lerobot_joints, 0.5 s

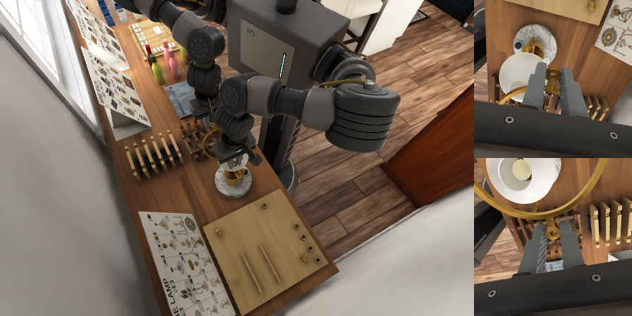R joints 122 1 -102 112 -67 26 134, 400 2 399, -1 0 -100, 94 -34 0, 17. L joints 123 24 -110 118 -70 24 73, 457 163 401, 0 0 -100, 94 -34 0, 17. Torso joints 867. Base. Camera 721 412 1079, -36 -33 -87, -68 74 0
{"right_j1.pos": 122.0, "right_j2.pos": 0.5, "right_j3.pos": -101.6, "right_j4.pos": 112.4, "right_j5.pos": -66.8, "right_j6.pos": 25.5, "right_j7.pos": 133.7, "right_grip.pos": 16, "left_j1.pos": 123.2, "left_j2.pos": 23.5, "left_j3.pos": -110.4, "left_j4.pos": 117.7, "left_j5.pos": -70.4, "left_j6.pos": 23.8, "left_j7.pos": 73.1, "left_grip.pos": 16, "t1.pos": 866.8, "forward.pos": 0.0, "left.pos": 0.0, "turn_left.pos": 0.0}

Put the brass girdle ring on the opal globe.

{"right_j1.pos": 115.5, "right_j2.pos": -1.5, "right_j3.pos": -102.6, "right_j4.pos": 121.0, "right_j5.pos": -65.3, "right_j6.pos": 15.4, "right_j7.pos": 142.8, "right_grip.pos": 0, "left_j1.pos": 116.6, "left_j2.pos": 23.2, "left_j3.pos": -110.5, "left_j4.pos": 127.0, "left_j5.pos": -68.0, "left_j6.pos": 13.8, "left_j7.pos": 82.4, "left_grip.pos": 0, "t1.pos": 866.9, "forward.pos": -0.2, "left.pos": 0.0, "turn_left.pos": 0.0}
